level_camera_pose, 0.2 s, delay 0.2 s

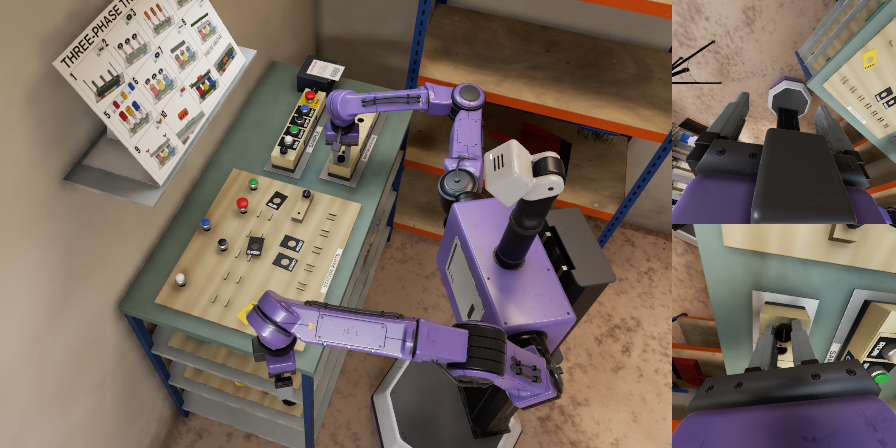R 49 1306 1204, 0 100 0, -100 0 1, 23. L -77 1077 444, 0 100 0, -18 0 98, 94. Base. Camera 1397, 2 81 59, 100 -3 0
R512827551500600500400500501023 L481769361500600500482500598094 B500500500

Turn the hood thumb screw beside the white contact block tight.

R512827551500600500404500471038
